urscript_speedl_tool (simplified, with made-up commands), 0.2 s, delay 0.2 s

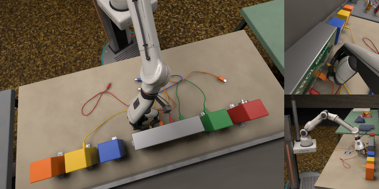R 9 667 74, 38 88 -30, -90 27 -35, 0, tips 25 52 155, 26 78 157, 9 64 88, -14 62 78, -32 60 71. Base. Camera 1510, -4 94 33, 100 4 0

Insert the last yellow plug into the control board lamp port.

speedl(in_tool([0.004, 0.001, 0.002, 0.00, 0.00, 0.00]), a=5)
rq_move(254)
set_thumb([0.006, 0.029, -0.019])
set_index([0.006, -0.023, -0.015])
set_middle([-0.002, -0.001, 0.006])
set_ring([0.001, -0.006, 0.005])
set_little([0.000, 0.000, 0.000])
set_base([0.000, 0.000, 0.00])
